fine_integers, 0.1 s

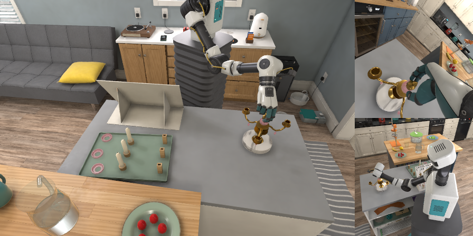R 596 -387 184, -1 -1 -100, 60 -80 0, 30, tips 16 24 125, 24 69 125, 6 69 125, -10 41 57, -21 40 52. Base. Camera 754 -1138 798, -50 54 -68, 75 66 -3
59639,-38668,18357,29747,10005,-102,3005,1569,2388,12460,2444,6886,12537,583,6901,12509,-954,4132,5741,-2144,3995,5236,0,0,0

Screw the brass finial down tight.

59696,-38665,18453,26431,17049,8,3102,1549,2371,12461,2346,6968,12538,583,6993,12509,-960,4080,6190,-2127,3980,5564,13,11,2
